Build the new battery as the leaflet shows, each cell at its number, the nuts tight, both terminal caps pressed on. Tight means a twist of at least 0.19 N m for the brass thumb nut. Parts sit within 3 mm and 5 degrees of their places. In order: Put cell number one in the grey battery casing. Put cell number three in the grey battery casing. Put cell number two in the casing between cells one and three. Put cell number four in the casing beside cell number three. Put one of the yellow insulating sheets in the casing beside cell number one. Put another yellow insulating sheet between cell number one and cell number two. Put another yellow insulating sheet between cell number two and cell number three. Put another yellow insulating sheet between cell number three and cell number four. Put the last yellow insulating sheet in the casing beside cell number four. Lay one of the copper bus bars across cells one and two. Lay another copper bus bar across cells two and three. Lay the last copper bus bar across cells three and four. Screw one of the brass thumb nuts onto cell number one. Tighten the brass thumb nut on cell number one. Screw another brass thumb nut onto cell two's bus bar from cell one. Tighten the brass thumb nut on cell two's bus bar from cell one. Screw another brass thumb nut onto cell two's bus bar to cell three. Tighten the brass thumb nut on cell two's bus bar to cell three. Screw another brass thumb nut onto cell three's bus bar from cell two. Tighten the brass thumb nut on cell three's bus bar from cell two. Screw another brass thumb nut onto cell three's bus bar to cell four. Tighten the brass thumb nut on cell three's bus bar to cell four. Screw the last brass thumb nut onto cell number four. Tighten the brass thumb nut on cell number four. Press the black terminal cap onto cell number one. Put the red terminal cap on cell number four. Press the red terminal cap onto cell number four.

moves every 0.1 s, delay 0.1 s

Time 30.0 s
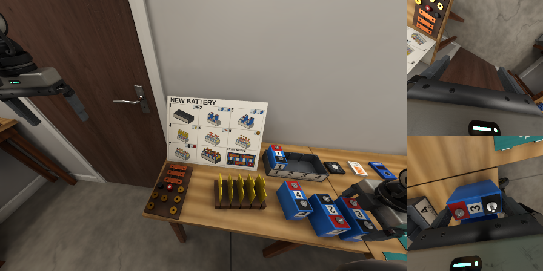C542 R615618284500600500488500401100e622545215 L402556327500600500401500483110e381518260

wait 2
R500491500
R500481500
R499463503e499497495
R498448507e500500501
R496447523
R493456540501500499500
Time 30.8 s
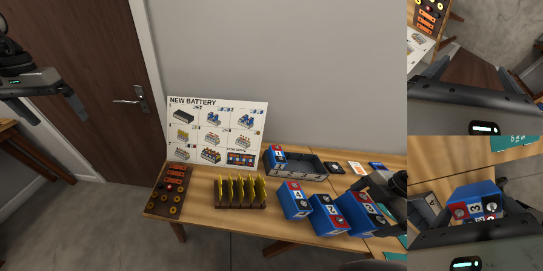C542 R615605285499600499487499401100e622544214 L402556327500600500401500483110e381518260

R490469553501501499500
R488479559
R488488562501501500500
R488496562500501500500
R488504561500502500500
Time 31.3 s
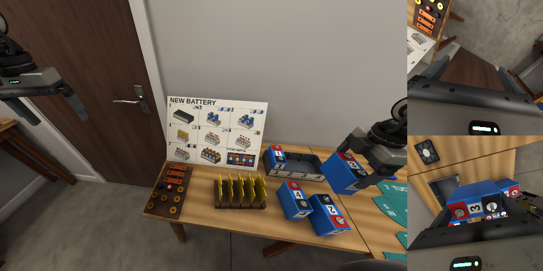C542 R610591312500600500486500401100e628536242 L402556327500600500401500483110e381518260

R489509557
R492514541
R496517524e489495526
R500513510e494496512
R501506503
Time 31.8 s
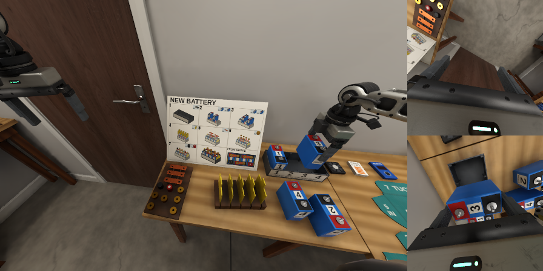C542 R605598337500600499484499401100e623530268 L402556327500600500401500483110e381518260

hold
hold
hold
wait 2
R499496499
hold
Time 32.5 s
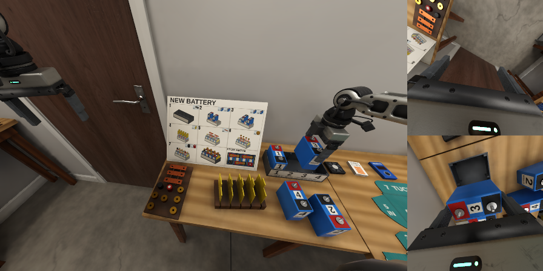C542 R605600338500600500484500401100e622529270 L402556327500600500401500483110e381518260

hold
R500497500
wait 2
R499501500
R499505500
R500508500
R500510500
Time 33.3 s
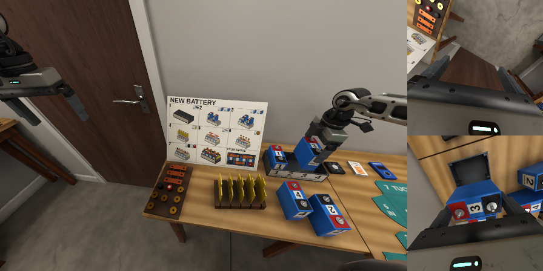C542 R605602338500600500484500401100e622530270 L402556327500600500401500483110e381518260

R499516500
R499523500
R500524499
R500520499
R499511500
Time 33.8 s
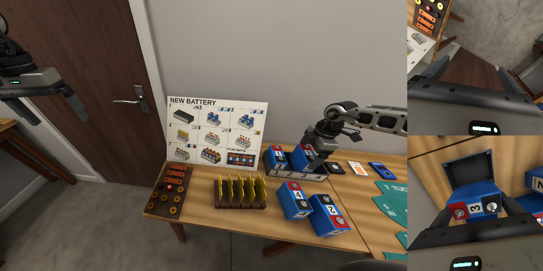C542 R605613338500600500484500401100e621531273 L402556327500600500401500483110e381518260

R499504500
hold
hold
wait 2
R500500500500500500510
hold
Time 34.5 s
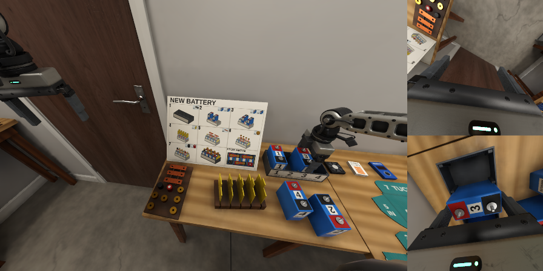C542 R605617338500600500485500401100e620532274 L402556327500600500401500483110e381518260

hold
R500501499
hold
hold
hold
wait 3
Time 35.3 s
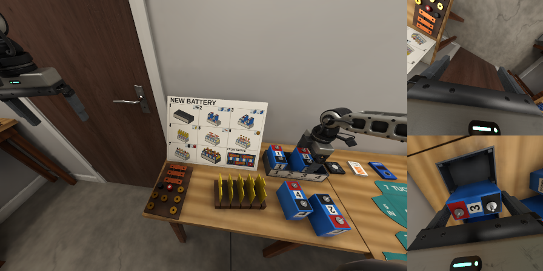C542 R605617338500600500485500401110e620532274 L402556327500600500401500483110e381518260

R501501500
hold
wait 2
R499492500
R499483500
R500472500
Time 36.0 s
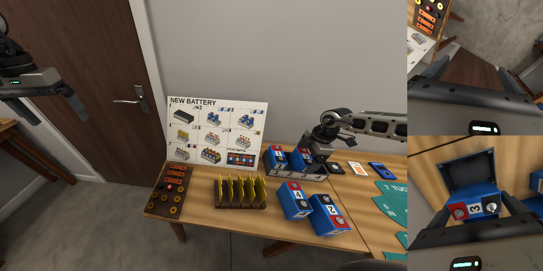C542 R605616338500600500485500401110e620532274 L402556327500600500401500483110e381518260

R500465497
R497466483500499500500
R495473467500498500500
R493482452500497500500
R491490444500496500500
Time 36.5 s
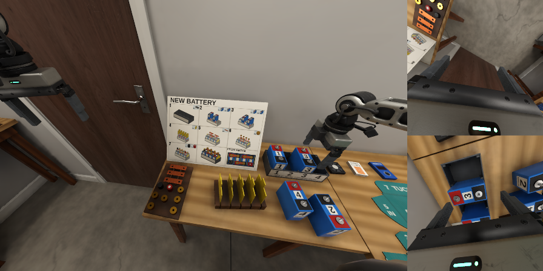C542 R604600331500600500486500401110e625531263 L402556327500600500401500483110e381518260

R490496440499496500500e507516445
R490500439499496500500e503518443
R490505441499496501500e498516444
R491510445499496500500e494511448
R493514459499497500500e494506459
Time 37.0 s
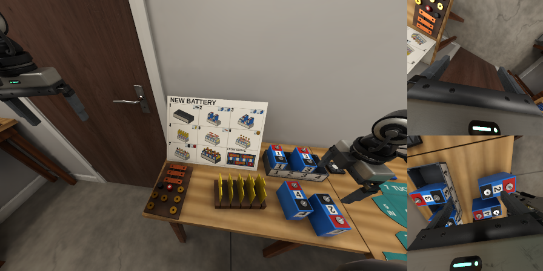C542 R599598300500600501493501400110e627539234 L402556327500600500401500483110e381518260

R496515474499498500500
R498513488
R499508497
R500504499
R501501500
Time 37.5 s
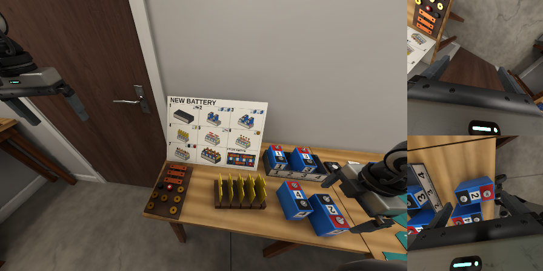C542 R597605288501600500496500400110e625540222 L402556327500600500401500483110e381518260

hold
hold
R500505500
R500511500
R500517500
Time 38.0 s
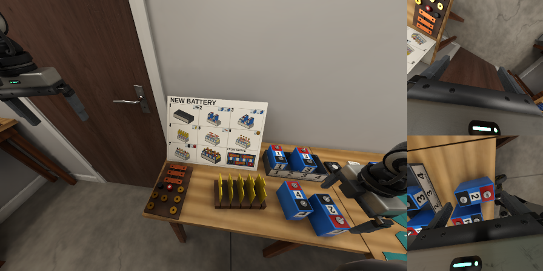C542 R597606287500600500496500400110e625540222 L402556327500600500401500483110e381518260

R500522500500499501500
R500523500e501502505
R500520500501500500500
R500512500
R500506500e501495506
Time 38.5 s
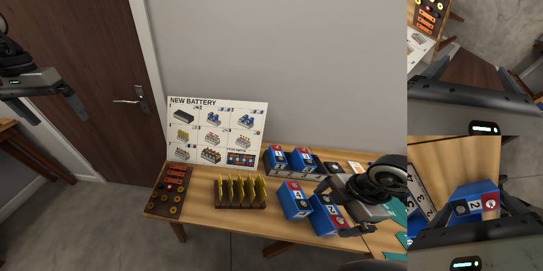C542 R597616288500600500497500400110e626540225 L402556327500600500401500483110e381518260

hold
hold
hold
R500500499500500500476
hold
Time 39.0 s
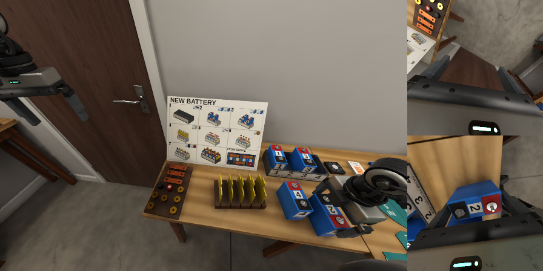C542 R597618288500600500497500400110e626539226 L402556327500600500401500483110e381518260

hold
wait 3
R500492500
R500482500
R499468502
R499457506e498503495
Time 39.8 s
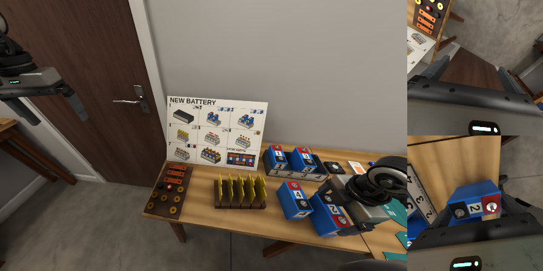C542 R597615287500600500497500400100e626538225 L402556327500600500401500483110e381518260

R497456521500501500500e503502514
R496460537500503500500e506499538
R495466551501504500500
R495471557501504500500
R494476560501503500500
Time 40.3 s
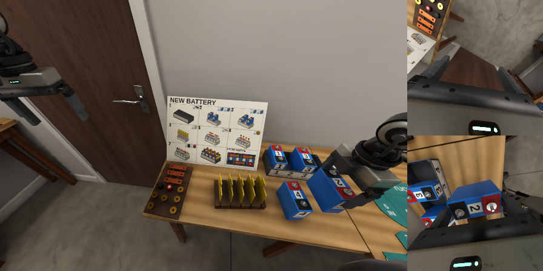C542 R596595301500600499493499400100e628537236 L402556327500600500401500483110e381518260

R494480561501504500500
R494486561501504499500
R494492558501504499500
R495502543e484489539
R498509527501502500500
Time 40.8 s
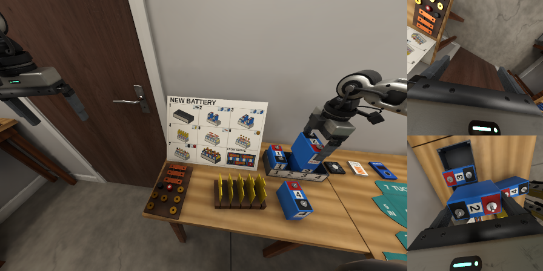C542 R593587333500600499486499401100e623529268 L402556327500600500401500483110e381518260

R500509511
R501505502
R501501499
hold
hold
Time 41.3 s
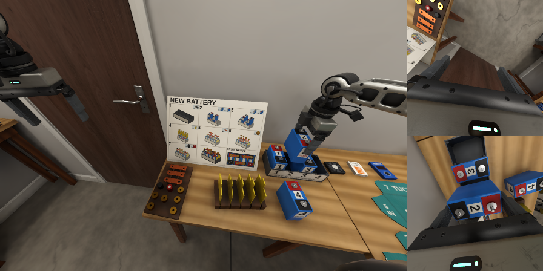C542 R592592340500600500485500401100e620528274 L402556327500600500401500483110e381518260

hold
R500501500
R499505500
R499509500
R499511500
R500518499
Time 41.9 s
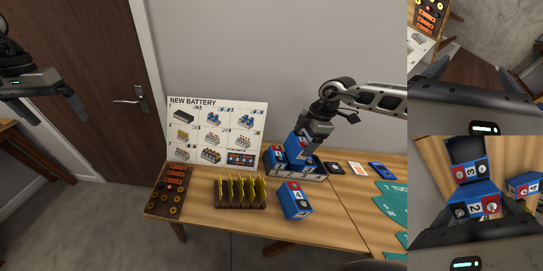C542 R592595340500600500485500401100e620529274 L402556327500600500401500483110e381518260

R500525499
R500528499
R500528500
R500525500
R500521500
